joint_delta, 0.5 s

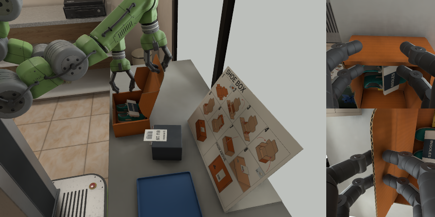R joints -30 28 62 29 119 142 -28, 587 66 259, 17 0 -99, -99 0 -17, 6, tips 18 -12 145, 18 10 144, -18 11 144, -18 -11 144. L joints 13 -35 83 57 142 138 -61, 431 216 85, 0 -25 -97, 100 0 0, 48, tips 18 32 147, 18 -32 147, -18 -32 146, -18 31 146. Torso joints 719. Base. Camera 467 -672 658, 13 76 -63, 98 -19 -2

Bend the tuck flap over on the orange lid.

R497499508494491509495494t500508497i500489496m500488496r500512495 L498501492502502491507501t500499500i500500500m500500502r500504500 B500500500
